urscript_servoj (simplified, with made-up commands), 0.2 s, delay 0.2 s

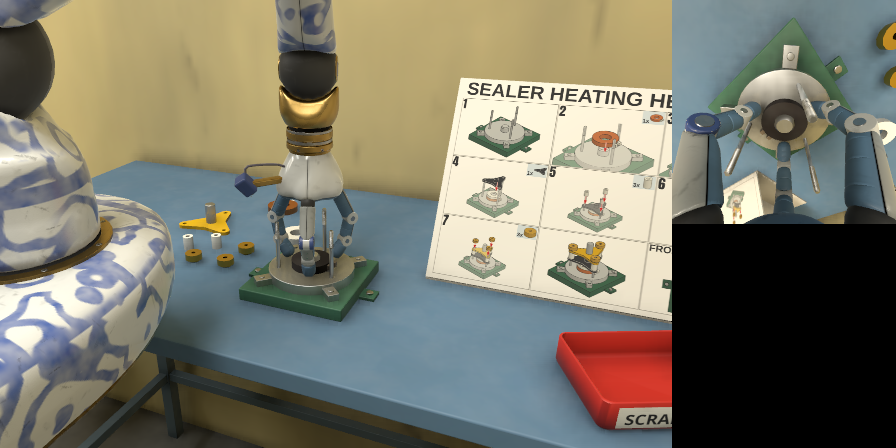R joints 52 39 30 128 -48 25 -2, 376 -149 51, 0 1 -100, 94 34 0, 60, tips 0 -38 147, 34 20 147, -33 19 146. Torso joints 584. Base. Camera -280 -458 404, 85 35 -39, 38 -92 0
servoj([0.9036, 0.6775, 0.5231, 2.2423, -0.8402, 0.4283, -0.0331])
rq_move(147)
set_thumb([0.000, -0.038, 0.147])
set_index([0.034, 0.020, 0.147])
set_middle([-0.033, 0.019, 0.146])
set_torso([0.584])
set_base([0.000, 0.000, 0.0000])

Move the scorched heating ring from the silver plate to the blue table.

servoj([0.8869, 0.6836, 0.5038, 2.2449, -0.8558, 0.4125, -0.0162])
rq_move(158)
set_thumb([0.000, -0.034, 0.147])
set_index([0.029, 0.017, 0.147])
set_middle([-0.030, 0.017, 0.146])
